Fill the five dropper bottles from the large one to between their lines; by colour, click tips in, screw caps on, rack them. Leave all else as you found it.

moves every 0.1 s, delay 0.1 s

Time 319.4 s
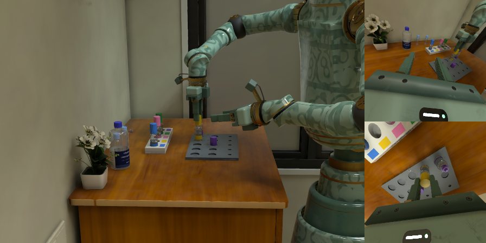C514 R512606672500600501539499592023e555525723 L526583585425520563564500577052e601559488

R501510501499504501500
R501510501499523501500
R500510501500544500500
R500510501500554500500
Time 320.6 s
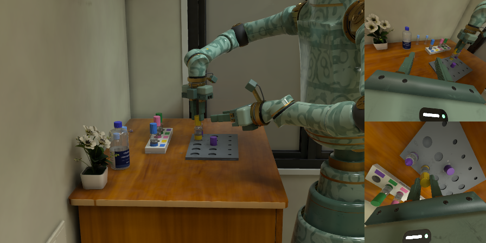C514 R512606672500600500567500426023e559533724 L526583585425521563564500577052e601559488

R502509501501557500500
R502509501501556499500
R502509501501556499500
R502509501501557499500
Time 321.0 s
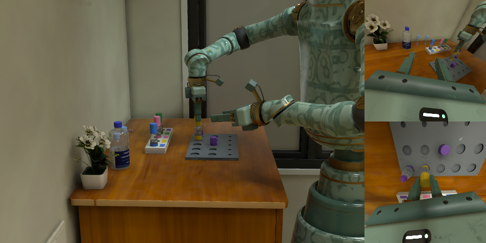C514 R512606672500600500490500400023e560537724 L526583585425521563564500577052e601559488

R502509501500557499500
R502509501500557499500
R502509501501557499500
R502509500501556499500
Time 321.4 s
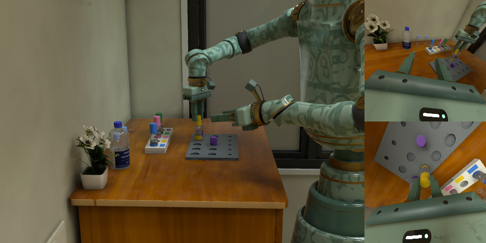C514 R512606672499600500419499442023e562541724 L526583585425521563564500577052e601559488

R502509500500556499500
R502508500499556499500
R502508500499556499500
R502508500500557499500
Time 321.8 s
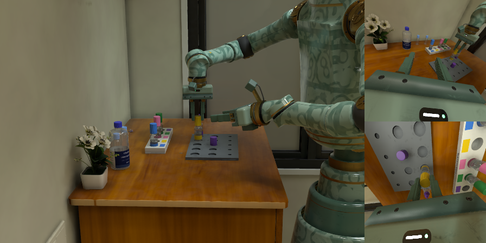C514 R512606672499600500402499520023e564546723 L526583585425521563564500577052e601559488

R502508500500553499500
R502508500499533499500
R501508500499512499500
hold
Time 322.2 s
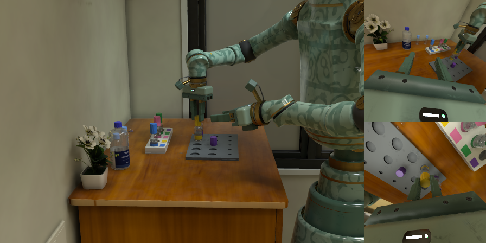C514 R512606672499600501424499565023e565549722 L526583585425521563564500577052e601559488

hold
R502506499
R502504500
R501501500
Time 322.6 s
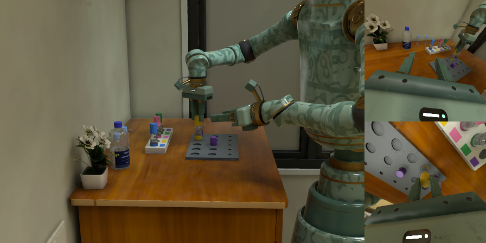C514 R512606672499600501424499565023e565549722 L526583585425521563564500577052e601559488

R501499499
R501493499499494499500
R500485498500485500500
R497473495500472500500
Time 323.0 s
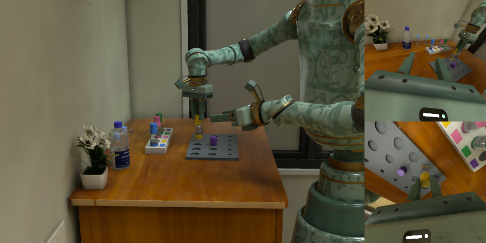C514 R512604672500600500420500560023e565549722 L525583585425521563564500577052e601559488

R495462490500460500500
R492454484499452500500
R490453479499448499500
R490460477500446499500
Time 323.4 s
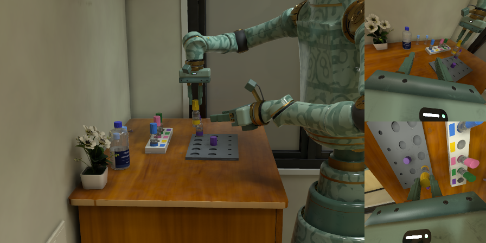C514 R509585665500600500400500493023e556535720 L525583585425521562564500577052e601559488

R490471477500446500500 L499500501
R489483478499446500500 L495501509
R489493478499446500500 L490502518
R489499478499445500500 L484504530
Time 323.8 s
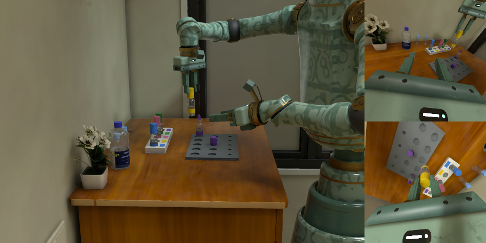C514 R504577656501600501437501423023e548527713 L523583589425520563564500577052e598561491

R490500478499446500500 L479505538
R490499478499446500500 L478505542
R490499477499446500500 L478505542
R489500477499446500500 L478506541
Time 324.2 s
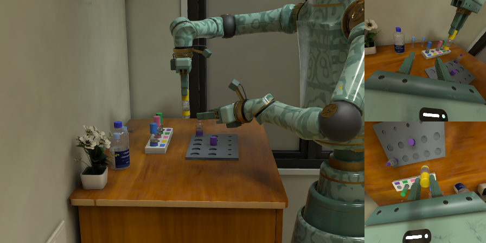C514 R500577647501600501503501400023e543523706 L515585604425520563564500577052e588566502

R489500478499446501500 L478505541
R490499479499449501500 L478505542
R492499482499455500500 L478505541
R494499486499466500500 L482504533
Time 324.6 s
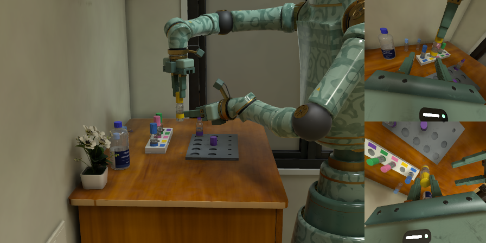C514 R495577638500600501572500431023e538518697 L505588622425520563564500577052e577571519

R497500491499479500500 L488503523
R499499496500490500500 L495501512
L499500504
hold
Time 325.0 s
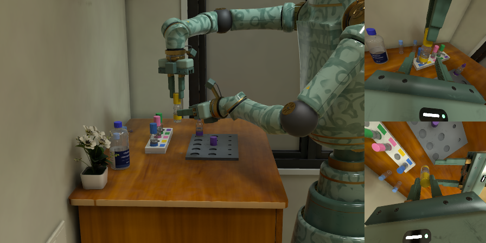C514 R494577635500600500588500453023e537517692 L501589631425521563564500577052e572571531

hold
hold
hold
hold
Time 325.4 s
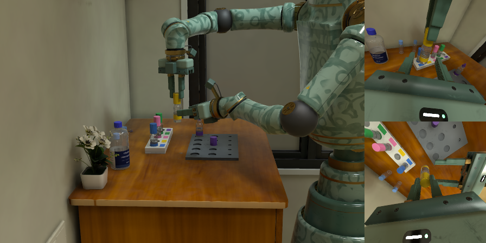C514 R494577635500600500588500453023e537517692 L501589631425521563564500577052e572572531

L496500503
L492502506
L488503511
L485504513
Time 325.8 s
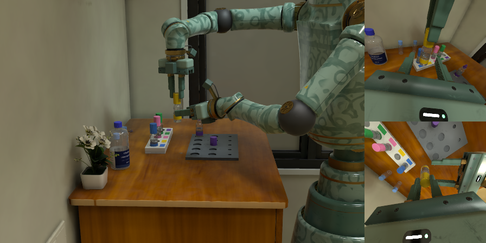C514 R494577635500600500588500453023e537517692 L498590633425521563564500577052e571571532

L486503512
L490502508
L496501504
hold
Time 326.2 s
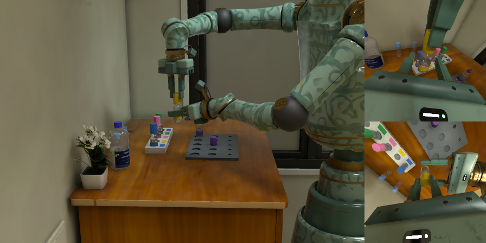C514 R494577635500600500588500453023e537517692 L493591637425520563564500577052e569570540

hold
L500500499500500500469
hold
hold
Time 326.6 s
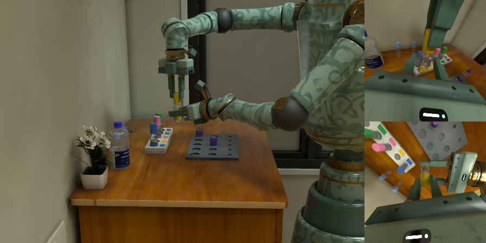C514 R494577635500600500588500453023e537517692 L493591637425521563564500577027e569570540

L501499500
R501500500500504500500
R501500500501522500500 L501499500500500500492
R501500500501542500500
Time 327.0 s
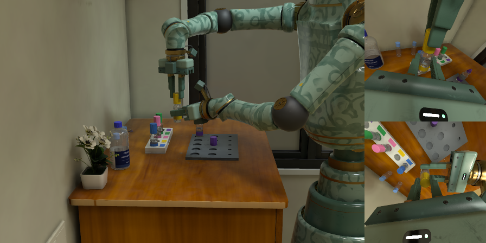C514 R494577635500600500581500441023e537517692 L493591637425521563564500577026e569570540

R500500500501552500500 L500499500
R500500500501554500500e501513500
R501500500501555500500
R501500500501554500500
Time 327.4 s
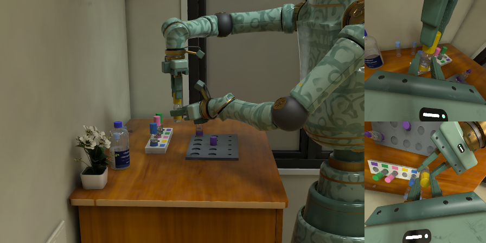C514 R494577635500600500515500401023e537522692 L493591637425521563564500577026e568570539

R501499500501554500500
R501499500501554500500
R501500500500554500500
R501500500500554499500
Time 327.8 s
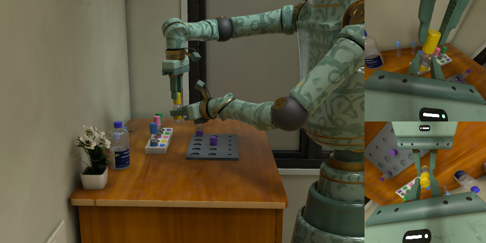C514 R494577635499600501438500421023e537526692 L493591637425521563564500577026e568570539

R501499500500554499500
R501499499501554499500
R502499499500554499500e500505498
R502499500500554499500e500500501
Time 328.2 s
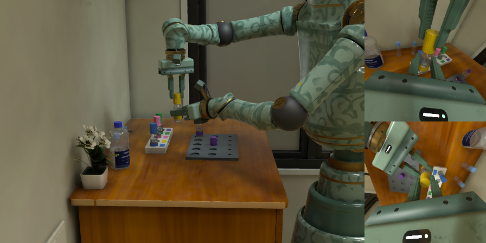C514 R494577635500600501402500481023e538529691 L493591637425521563564500577026e568570539

R501499500500554499500e500498500
R501499500500550499500
R501499500500533499500
R501500500500516499500
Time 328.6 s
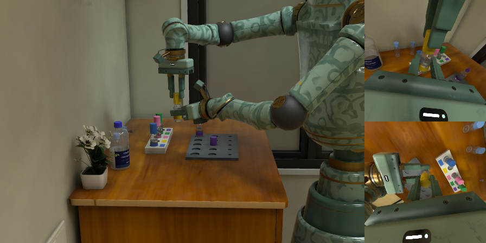C514 R494577635501600501414500552024e538530691 L493591637427521565566500575026e568569539

R501499500500507500500
hold
hold
hold
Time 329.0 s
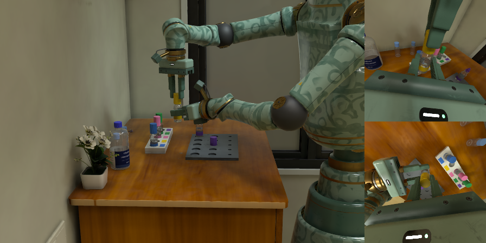C514 R494577635500600501417500555023e538530691 L493591637426521564566500575026e568570539

hold
R500499500500503499500 L499500500
hold
hold
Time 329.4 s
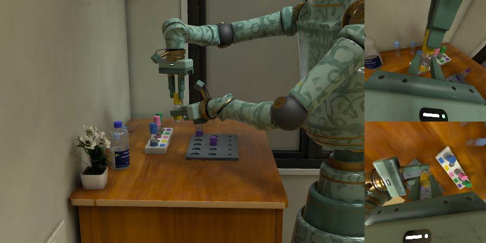C514 R494577635501600501417500556023e538530691 L493591637426521564566500575026e568570539

hold
L499500499500497500526
hold
hold
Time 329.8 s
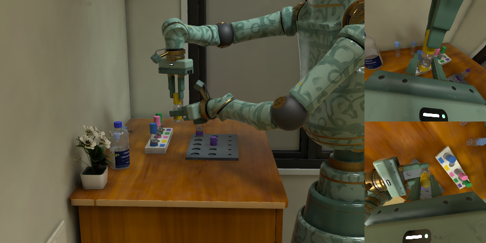C514 R494577635501600501418500557023e538530691 L492592637426521564565500576048e568570539

L501499501
R498499503500495501500 L504498498
R494500509500489501500 L509497494
R486500519500479500500 L515495486
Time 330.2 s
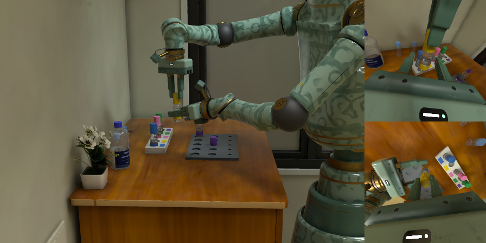C514 R493577636500600501415500553023e538530691 L493591636425521562564500577052e568571539

R476499530499467500500 L523493478
R469500538499458500500 L527493469
R466503543500453500500 L527493461
R469512540500450501500 L526493456
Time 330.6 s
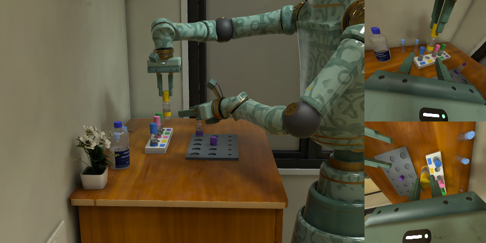C514 R482577649501600500400501504023e538526694 L503589625425521562564500577052e573571527

R475525532499449501500 L526493454
R484536520499451501500 L526493454500501501500
R493542509500454501500 L526493455
R499538503500462501500 L525493455
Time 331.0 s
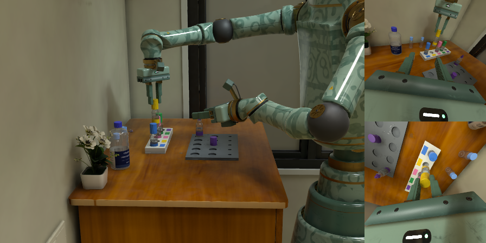C514 R473592662501600500429500430023e538528692 L515586603425521563564500577052e586567503

R501527500500473501500 L525493455
R501515499500485500500 L522494461
R501505499500494500500 L517496472
L510497484
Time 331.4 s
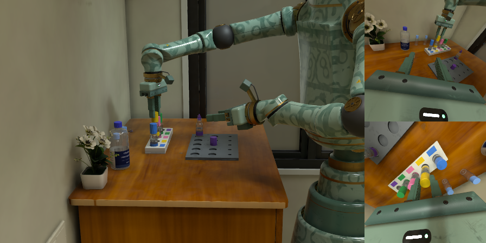C514 R473599662500600500450500413023e538532690 L524583587425521563564500577052e599560489

L504498494
hold
hold
L500500500
